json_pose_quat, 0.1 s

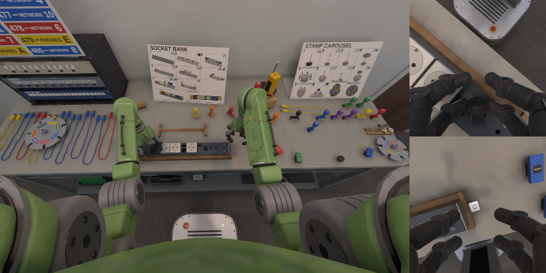R 467 -161 125, 0 0 -100, -28 -96 0, 39, tips 18 -28 146, 18 27 147, -18 27 147, -18 -28 147. L 431 229 73, -23 -18 -96, -63 78 0, 14, tips 19 15 146, 18 -15 146, -18 -17 147, -18 18 148. Base. Camera 99 -1 800, 49 -1 -87, -2 -100 0
{"right": {"position": [0.467, -0.161, 0.125], "rotation": [0.001, -0.990, 0.142, -0.001], "gripper": 0.039, "thumb": [0.018, -0.028, 0.146], "index": [0.018, 0.027, 0.147], "middle": [-0.018, 0.027, 0.147], "ring": [-0.018, -0.028, 0.147]}, "left": {"position": [0.431, 0.229, 0.073], "rotation": [0.142, 0.331, -0.932, 0.048], "gripper": 0.014, "thumb": [0.019, 0.015, 0.146], "index": [0.018, -0.015, 0.146], "middle": [-0.018, -0.017, 0.147], "ring": [-0.018, 0.018, 0.148]}, "base": [0.000, 0.000, 0.000]}

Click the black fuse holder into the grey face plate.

{"right": {"thumb": [0.018, -0.027, 0.146]}, "left": {"position": [0.431, 0.230, 0.094], "thumb": [0.019, 0.015, 0.147], "index": [0.018, -0.016, 0.147], "middle": [-0.018, -0.010, 0.145], "ring": [-0.018, 0.010, 0.145]}}
